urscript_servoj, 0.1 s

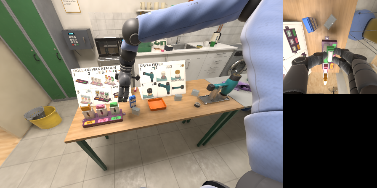R joints 123 27 -107 121 -58 26 6, 593 40 175, -6 24 -97, -100 -7 5, 14, tips 0 -18 175, 15 19 178, -15 17 178. Torso joints 553. Base. Head -8 39. Camera 141 -17 560, 77 -11 -63, -15 -99 0
servoj([2.1467, 0.4732, -1.8645, 2.1173, -1.0195, 0.4545, 0.1074])
rq_move(232)
set_thumb([0.000, -0.018, 0.175])
set_index([0.015, 0.019, 0.178])
set_middle([-0.015, 0.017, 0.178])
set_torso([0.553])
set_base([0.000, 0.000, 0.0000])
set_head([-0.1456, 0.6782])

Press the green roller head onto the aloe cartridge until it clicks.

servoj([2.1281, 0.4045, -1.8375, 2.0779, -1.0110, 0.4360, 0.1531])
rq_move(255)
set_thumb([0.000, 0.016, 0.157])
set_index([0.015, -0.012, 0.163])
set_middle([-0.015, -0.012, 0.164])
set_base([0.000, 0.000, -0.0002])
